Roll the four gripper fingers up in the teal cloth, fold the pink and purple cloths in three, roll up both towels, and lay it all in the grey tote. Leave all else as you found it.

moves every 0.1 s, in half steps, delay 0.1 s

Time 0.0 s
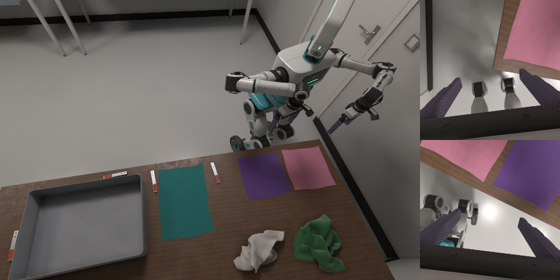C560 R609729406500600500413500451128e539677429 L696736412500600500413500451128e745681468

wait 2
R501500502502502499500
R503502505505504497500
R504502509507506496500
R507502514510508494500e497502503
R510502517512512493500e497500505
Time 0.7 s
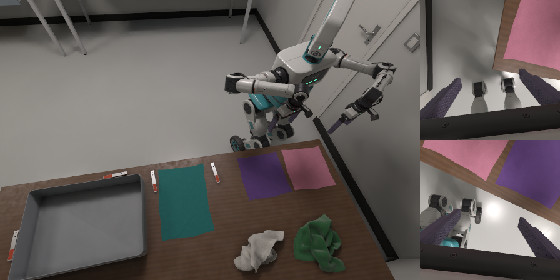C560 R610729408503600505411505455128e538678429 L696736412500600500413500451128e745681468

R512502519515514491500e495504505
R513502522517516490500e493508504
R516500525521518489500e493508504
R522496528524520485500e492510506
R526494529529524485500e492512506
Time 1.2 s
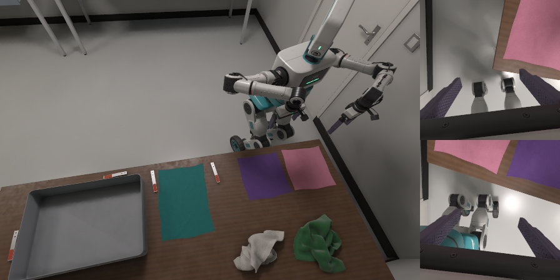C560 R614729414516596522406521473128e537680431 L696736412500600500413500451128e745681468

R528488530531526485500e493512504
R530482530533528484500e490514506
R534478529537530483500e490516506
R535472525541532484500e493516504
R538462520546532483500e491518504
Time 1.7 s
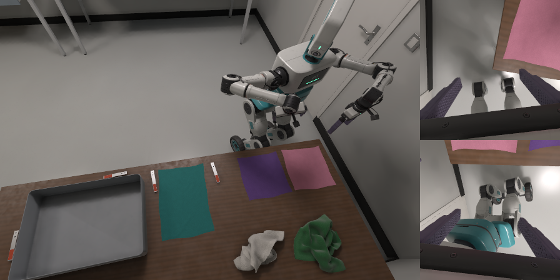C560 R623724422539581544408539510128e534684432 L696736412500600500413500451128e745681468

R540454514548534481500e491520504
R539448508552536480500e493522502
R537440499556536481500e491524504
R536432486560534482500
R534426473565534481500
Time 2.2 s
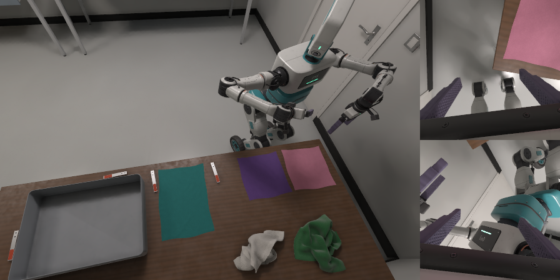C560 R633708423568544559427535558128e532690433 L696736412500600500413500451128e745680468

R528424462569534480500e493526502
R520422447573532481500e494530500
R514422429575530482500e497526497
R507426413579528481500e497526497
R498432392584528478500e497528497
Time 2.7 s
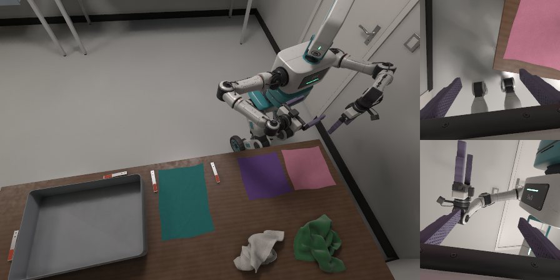C560 R638687406588491547453491588128e531697432 L696736412500600500413500451128e745681468

R490438368586532476500e499520498
R482452343583540475500e494506509
R470472325573552479500e492492516
R458498322562564491500
R450522339548568504500
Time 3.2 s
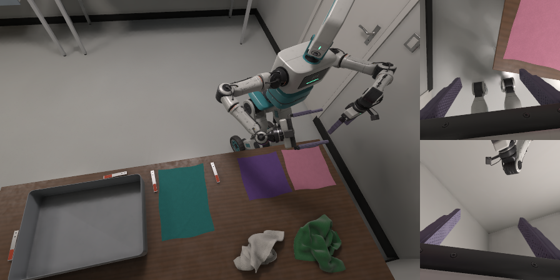C560 R631677363590458486482436575128e530698435 L696736412500600500413500451128e745680468

R444544362539566516500e491456537
R439560383535564525500e495450536
R435576407532558535500e497450536
R431586431533552541500e502448533
R425594452537546542500e504448534
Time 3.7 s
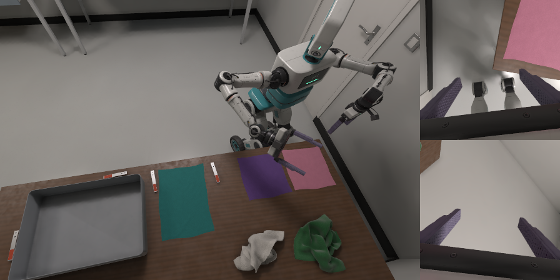C560 R614695333571493430536418544128e529685444 L696736412500600500413500451128e745681468

R424600475541540541500e505458530
R419600494545536534500e504470526
R418598508550534521500e498488522
R427594521554532507500e492510515
R442586525556530489500e485540502
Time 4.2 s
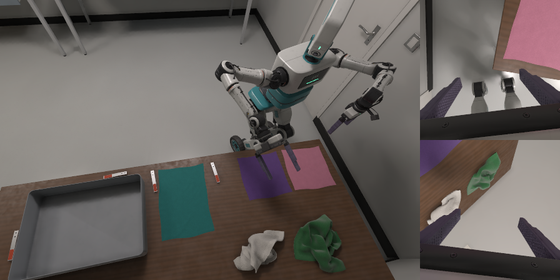C560 R593722332541543420562422490128e528680450 L696736412500600500413500451128e745681468

R467572525556528475500e484556490
R494558523551524470500e489562479
R515548524547518471500e495562470
R531538526544514472500e501556465
R542530529544510474500e506548460
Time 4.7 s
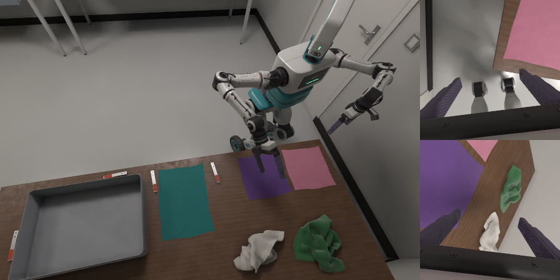C560 R592737339542567439535426442128e526696445 L696736412500600500413500451128e745681468

R549522535543506478500e511542455
R550514537542506482500e513538456
R548510537541506486500e516530452
R545508534542508488500e522518452
R538506530541512492500e522510452
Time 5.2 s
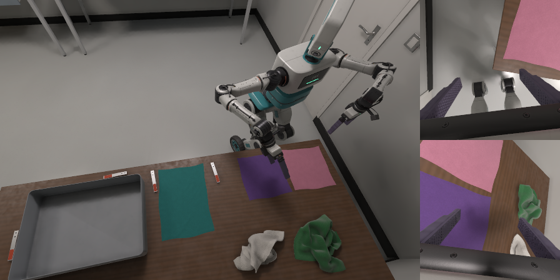C560 R605741349551579465518451415128e530704433 L696736412500600500413500451128e745681468

R529508524542516496500
R520510518541522500500
R512510511540528504500e529492458 Le500502500
R503508505537534507500e530484462
R496506501538540512500e532478465
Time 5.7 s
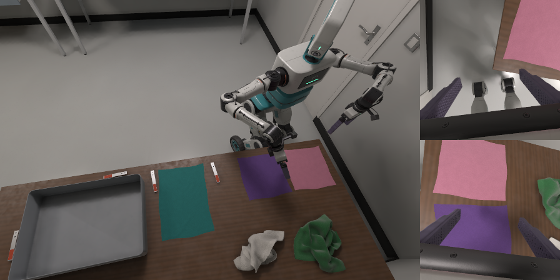C560 R610743353545588486496486401128e538704421 L696736412500600500413500451128e745681468

R490506499533540515500
R484502496527540517500e527476474
R481498493522542518500e524468479
R479492493518542517500e524470479
R474490496516540518500e520472485
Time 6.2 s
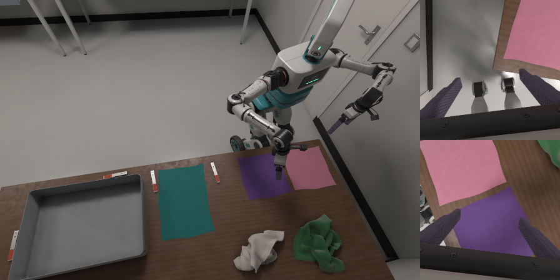C560 R606743352528596495458508410128e545697414 L696736412500600500413500451128e745681468

R472486495514538518500e520470486
R473482493510536517500e519470488
R474482496509534515500e517472492
R474482496507532514500e514476495
R474480496505528514500e514476495
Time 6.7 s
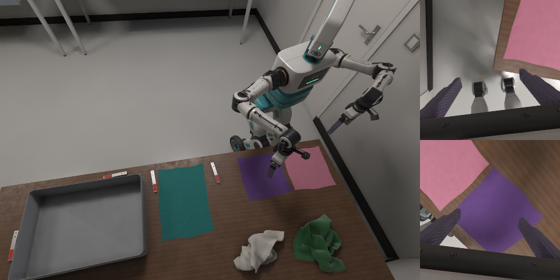C560 R598739351512599499429508430128e549689412 L696736412500600500413500451128e745681468

R476482498503526513500e511478497
R480482499503524511500e511478499
R482484499502520509500
R484486498500516506500
R488490499500512506500
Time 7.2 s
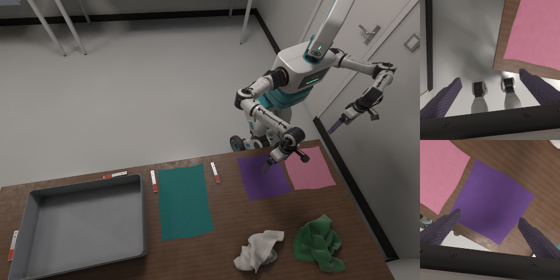C560 R593734350502600500415502447128e551685412 L696736412500600500413500451128e745681468

R492492500501508504500
R496496499501506502500
R498498500
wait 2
B500500499
B500500496
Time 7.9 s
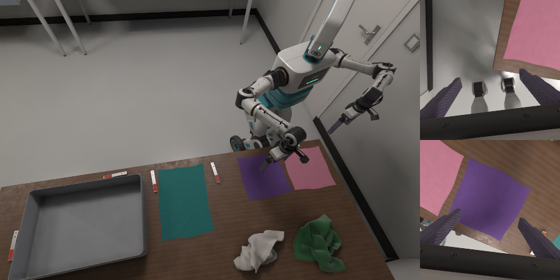C560 R592733350500600500413500451128e552684411 L696736412500600500413500451128e745681468

B500500490
B500500484
B500500478
R498500500 B500500473
L498500500 B500500467
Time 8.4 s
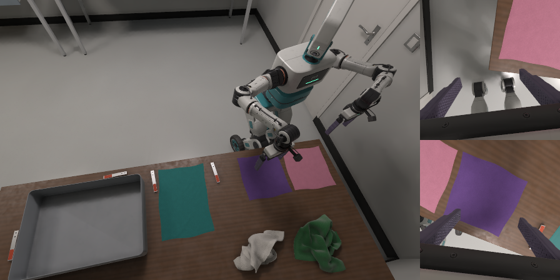C560 R583733353500600500410500456128e545684418 L691736409500600500410500456128e742681461

R498500501 B500500462
B500500457
B500500452
B500500447
B500500443
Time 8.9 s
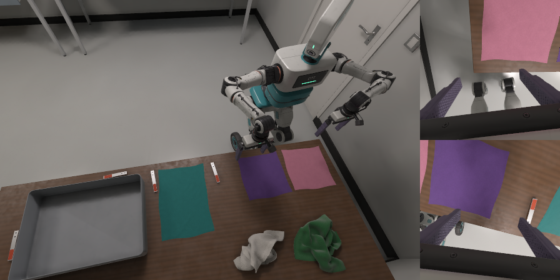C560 R558733366500600500404500471128e531684437 L674736403500600500404500471128e732681445

B500500439
B500500435
R498500501 L498500500 B500500431
B500500427
B500500425
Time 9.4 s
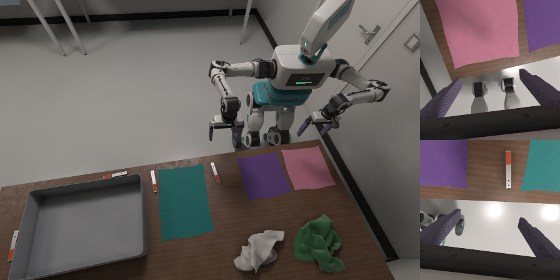C560 R525733392500600500400500496128e516684468 L646736399500600500400500496128e713681425

B500500423
B500500420
B500500418
B500500417
B500500417
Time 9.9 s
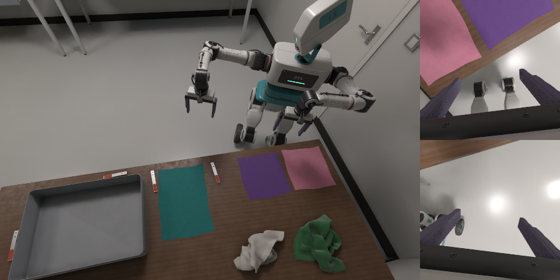C560 R495733434500600500403500526128e510684510 L613736404500600500403500526128e683681408

B500500416
B500500415
B500500416
B500500417
B500500418
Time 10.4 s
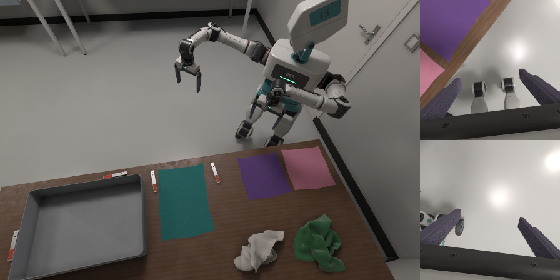C560 R479733486500600500417501556128e517684553 L581736420500600500417500555128e649681401

B500500419
B500500421
B500500423
B500500426
B500500429
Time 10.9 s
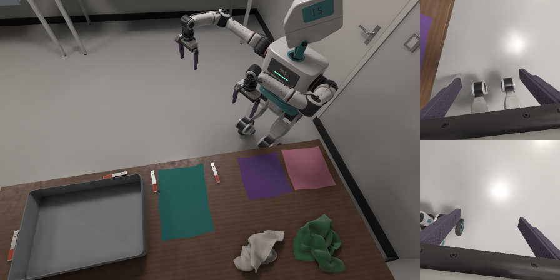C560 R479733537500600500438501578128e535684589 L557736443500600500437500578128e617681405

B500500432
B500500436
B500500440
R500500498 B500500444
B500500448
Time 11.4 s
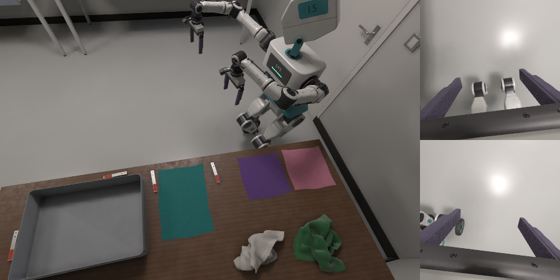C560 R491733577500600499459501591128e558684613 L543736467500600500458500591128e593681415

L500500498 B500500453
B500500459
B500500464
R498500500 B500500469
B500500474
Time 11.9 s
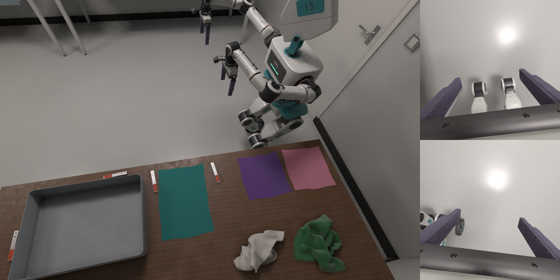C560 R504733601500600500474500597128e574684625 L538736484500600500474500597128e579681424

R499500498 B500500480
B500500486
L500500498 B500500492
hold
B504500500
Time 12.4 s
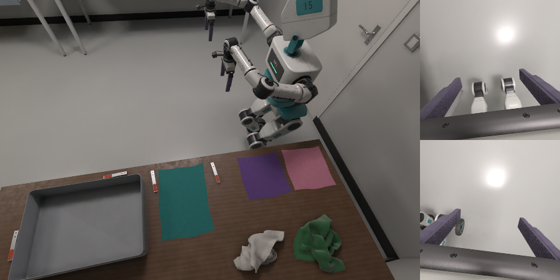C560 R510733609500600500480500598128e580684628 L537736490500600500480500598128e575681427

B511500501
B518500500
B524500500
B530500499
B535500499
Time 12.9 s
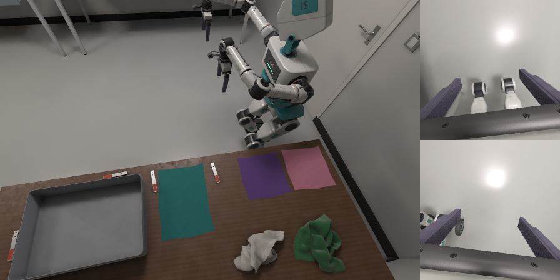C560 R501733607500600500480500598128e569684626 L528736488500600500479500598128e565681425

B541500500
B546500500
B551500500
B556500500
B560500499
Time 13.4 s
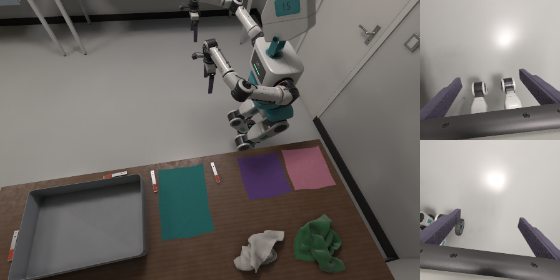C560 R477733602500600500480500598128e543684621 L504736483500600500479500598128e539681419

B563500499
B566500500
B568500500
B570500499
B571500499
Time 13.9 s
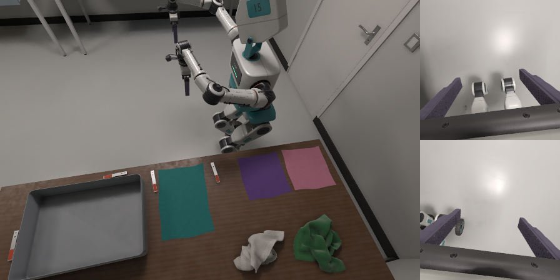C560 R441733595500600500480500598128e508684613 L468736476500600500480500598128e503681412

B572500500
B572500500
B571500500
B570500499
B568500499
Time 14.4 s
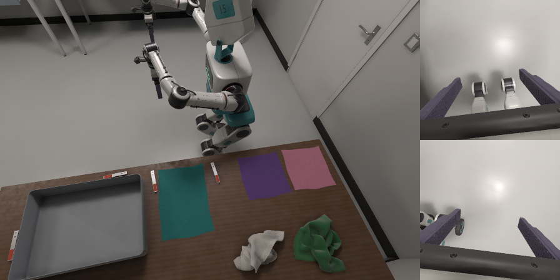C560 R403733587500600500480500598128e469684605 L429736468500600500480500598128e464681404

B566500500
B563500500
R500500498 B560500499
B556500499
B551500500
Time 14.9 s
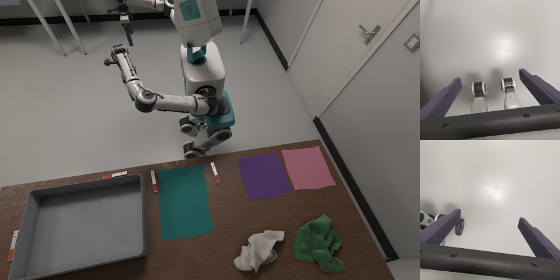C560 R368733580500600500480500598128e436684599 L395736462500600500480500598128e430681397

B546500500
B541500500
B536500500
B530500500
B524500500
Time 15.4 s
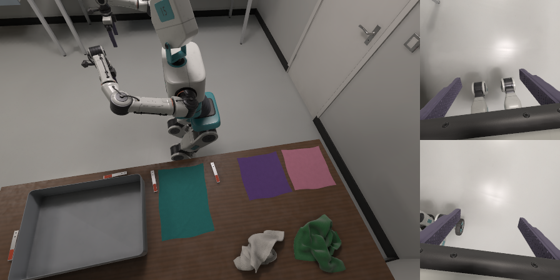C560 R346733576500600500480500598128e414684594 L372736457500600500480500598128e409681393

B517500500
B511500500
hold
hold
hold
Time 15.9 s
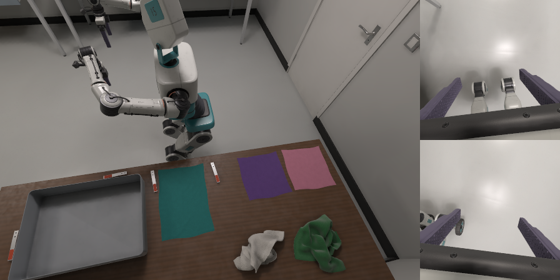C560 R339733574500600500480500598128e409684593 L365736456500600500480500598128e404681392

hold
hold
hold
B501500503
B502500509
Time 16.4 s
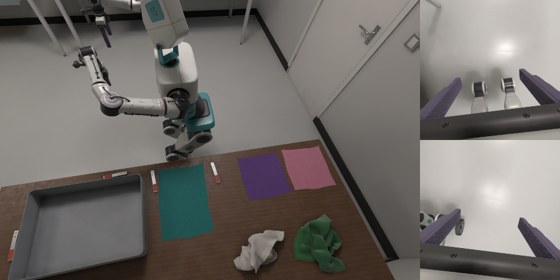C560 R339733574500600500480500598128e409684593 L366736456500600500480500598128e404681392

B505500516
B507500522
R499500498 B509500529
B510500535
R499500498 L500500498 B512501541
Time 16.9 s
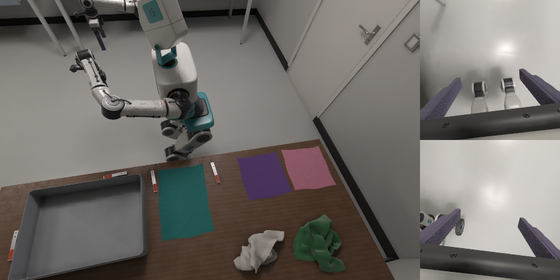C560 R328733562500600500472500596128e394684585 L364736446500600500472500596128e408681385

B514501547
B516501553
B517501558
B518501562
L500500498 B519501566
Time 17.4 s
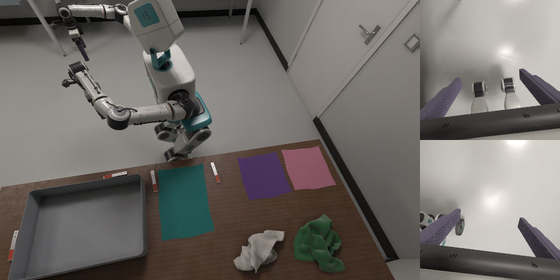C560 R306733529500600500454500589128e364684563 L364736422500600500454500589128e420681370

R500500498 B521501570
B522501574
R499500498 B523502577
B523502579
B524502581
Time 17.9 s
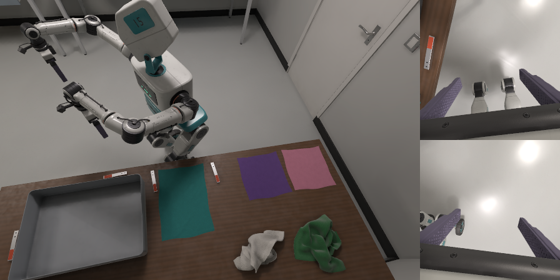C560 R286733476501600500431500572128e332684524 L372736390500600500431500572128e440681355

B524502583
B524502583
B524502583
L502500500 B525502583
B525502582
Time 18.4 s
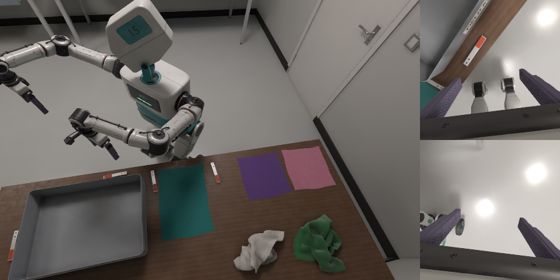C560 R282733411501600500412500547128e311684472 L391736357500600500412500547128e467681345

B524501581
B523501579
B522502576
B521502573
B520501570
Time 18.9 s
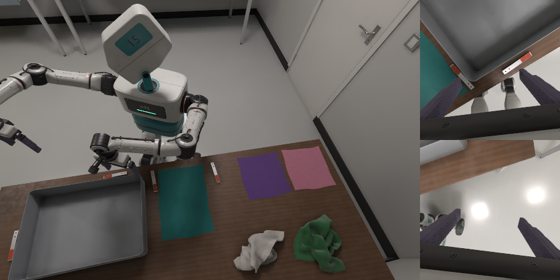C560 R298733352500600501402500519128e307684419 L418736333500600500402500518128e494681344

B519501566
R500500502 B518501561
L500500500 B517501556
B515501551
B514500545
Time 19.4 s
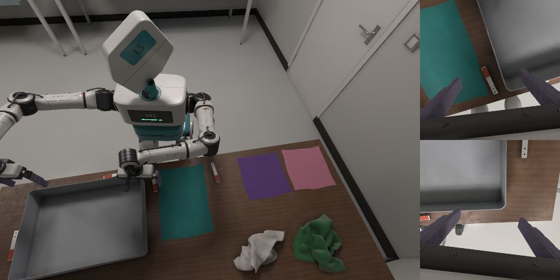C560 R322733311500600501400500495128e315684380 L444736320500600500400500494128e514681349

B512500540
R498500501 L498500500 B510500534
B508500527
B506500521
L498500501 B504500514
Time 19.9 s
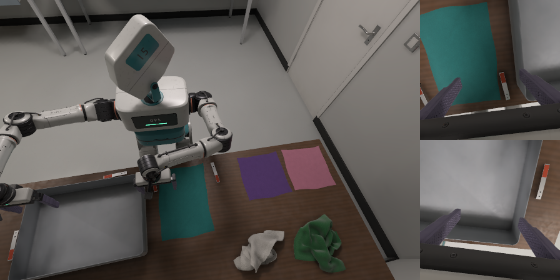C560 R340733291500600500402500482128e322684360 L459736316500600500402500481128e523681354

R498500501 B502500507
hold
hold
hold
hold
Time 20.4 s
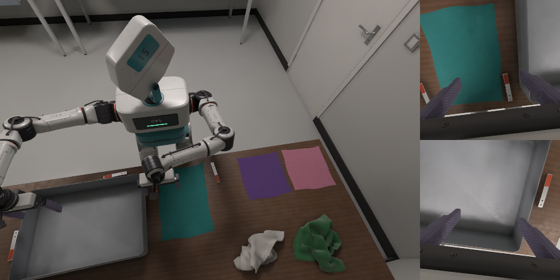C560 R342733289500600500402500480128e323684358 L460736316500600500402500479128e524681354

R483504487494500499490 L531506518500500500490
R463508474488500497480 L561512538500500500480
R458510469486500497500 L573516545
R458510469486500499478 L573516545502500500469
R456510468486500499500 L573516545
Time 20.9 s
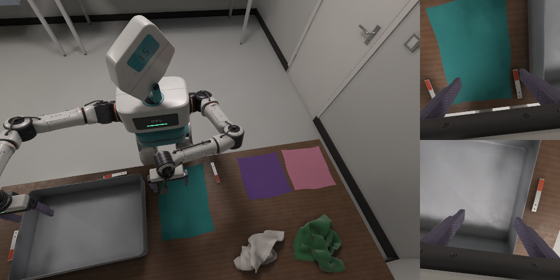C560 R335735283502600492402501479099e321687360 L473738323500600499402500480115e541684360

R458508469484500498489 L573514545500500498482e573508547
R458508469484500498500 L573514545e568508550
R458510469484500498490 L571514545502500500490e565514553
R458510469486502499500 L571516545
R458508469486502497490 L573516545502500499490
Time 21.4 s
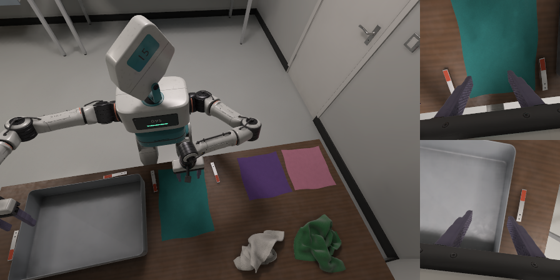C560 R323737275505598479402500479077e319690362 L493743336499600499402499479077e560688375

R458508469484500496500 L573514545
R458510469484500498489 L571514545502500499490
R458508469486500499500 L571516545
R458506469486500499490e501502496 L572516543500500500489
R458508469486500499500e503498497 L574514543
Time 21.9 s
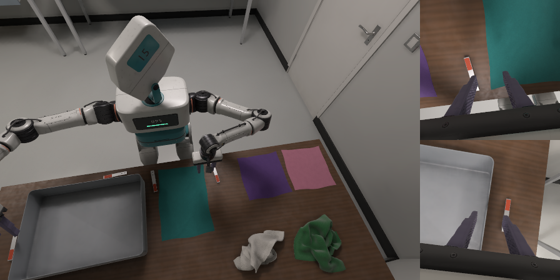C560 R312740266508594466402501479046e319692361 L513747348499600500402499480047e574694395

R460508471486500499500 L568514542
R476504482490500499500 L541510527502500499500
R491502494
hold
hold
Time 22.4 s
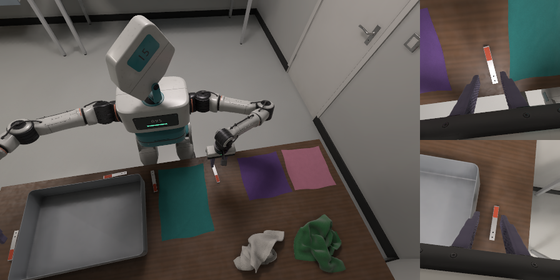C560 R305741261509591459402500479046e319693360 L524749355500600500402500480046e578697406

R490530499500502500496 L499524496500494500497
R480562497500502500493 L498548493500490500493
R476574496 L496554493500490500500
R478566497 L495550495500490500500
R484556500 L497544497500492500500e500508498
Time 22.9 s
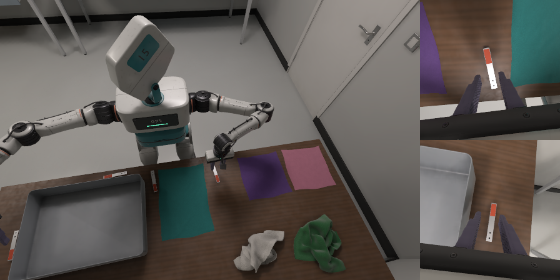C560 R301753260508591459402500480039e319697359 L524759354500600500404500473039e578701405

R490548499500502500500 L499538498e500502500
R494542499 L500532498498498500500e501508502
R498538500 L500528500e501512502
R500534500 L500526500e503508505
R500532502 L500524500
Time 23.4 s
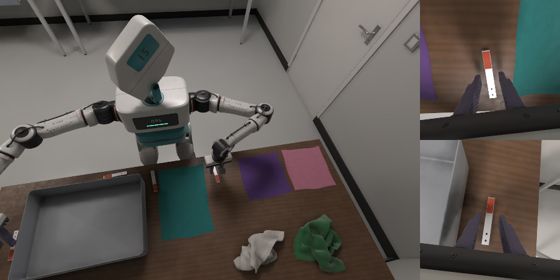C560 R299766260508591459402500481039e319701359 L523768354500600500405500470039e578703405

R500526500 L500520500
R500522500 L500520500
R500518500 L500516500
R500514500 L500510500
hold
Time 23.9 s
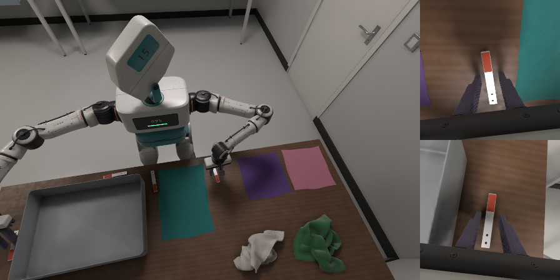C560 R299772260508591459402500481039e319703358 L523774354500600500405500470039e578704405

hold
hold
R500500500500500500479 L500500500500500500479
hold
hold
hold
